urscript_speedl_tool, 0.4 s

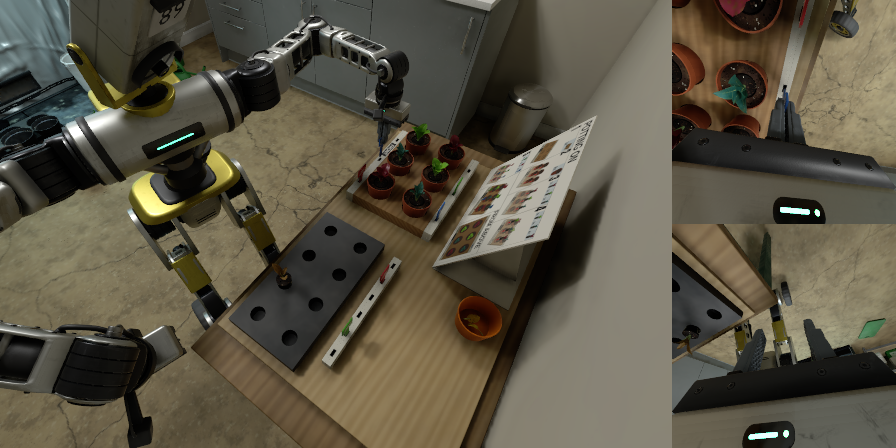R -296 574 144, -20 94 28, -81 0 -58, 54. L 133 620 760, 0 100 0, -82 0 58, 2. Base. Camera 748, 0 81 59, 100 0 0

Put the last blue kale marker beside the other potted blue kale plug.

speedl(in_tool([0.000, 0.000, 0.000, 0.00, 0.00, 0.00]), a=5) # right
rq_move(131) # right
speedl(in_tool([-0.001, 0.000, 0.010, 0.00, 0.00, 0.00]), a=5) # left
rq_move(255) # left
set_base([0.000, 0.000, 0.000])
